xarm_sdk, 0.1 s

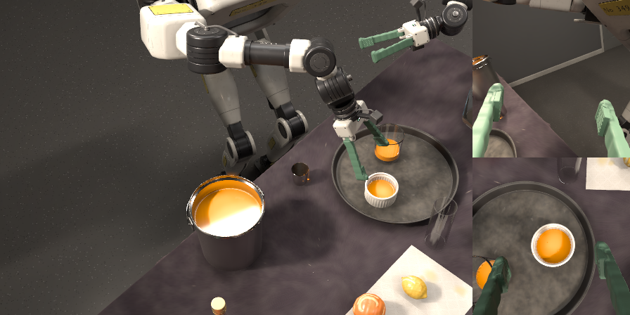R 762 26 144, 40 28 -87, 56 -83 0, 114. L 455 200 204, -20 -96 -19, -86 26 -43, 124. Camera 1684 -681 1585, -59 21 -78, 42 91 -7
right.set_servo_cartesian([762.3, 25.9, 144.2, -179.7, -29.2, 33.7])
right.set_gripper_position(781)
left.set_servo_cartesian([454.9, 200.1, 204.1, -113.3, -61.9, -170.8])
left.set_gripper_position(850)

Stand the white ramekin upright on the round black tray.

right.set_servo_cartesian([762.0, 25.4, 146.1, -179.7, -29.0, 33.7])
left.set_servo_cartesian([455.2, 200.1, 204.1, -113.4, -61.9, -170.8])
